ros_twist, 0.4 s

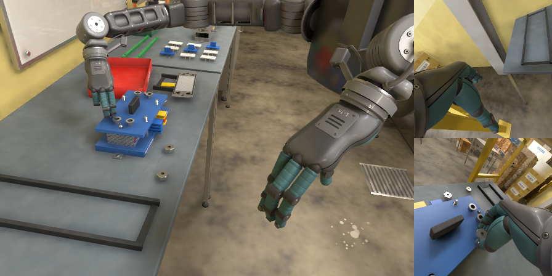R 595 -358 90, -1 1 -100, 25 97 1, 22, tips 16 28 124, 24 64 125, 6 65 125, -10 42 56. L 495 235 229, 0 0 -100, -100 0 0, 96, tips 15 12 123, 21 -106 124, 4 -106 125, -12 -107 122. Base. Camera 792 433 533, -46 -69 -56, -85 53 5

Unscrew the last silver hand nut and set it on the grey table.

right_twist: {linear: {x: -0.001, y: 0.000, z: 0.000}, angular: {x: 0.00, y: 0.00, z: -0.09}}
right_gripper: {position: 0.028}
right_thumb: {thumb_x: -0.004, thumb_y: -0.056, thumb_z: 0.014}
right_index: {index_x: 0.005, index_y: 0.033, index_z: 0.006}
right_middle: {middle_x: 0.001, middle_y: 0.026, middle_z: 0.006}
right_ring: {ring_x: 0.000, ring_y: 0.001, ring_z: -0.001}
left_twist: {linear: {x: 0.000, y: 0.000, z: 0.000}, angular: {x: 0.00, y: 0.00, z: 0.00}}
left_gripper: {position: 0.096}
left_thumb: {thumb_x: 0.000, thumb_y: 0.000, thumb_z: 0.000}
left_index: {index_x: 0.000, index_y: 0.000, index_z: 0.000}
left_middle: {middle_x: 0.000, middle_y: 0.000, middle_z: 0.000}
left_ring: {ring_x: 0.000, ring_y: 0.000, ring_z: 0.000}
cmd_vel: {linear: {x: 0.000, y: 0.000}, angular: {z: 0.000}}
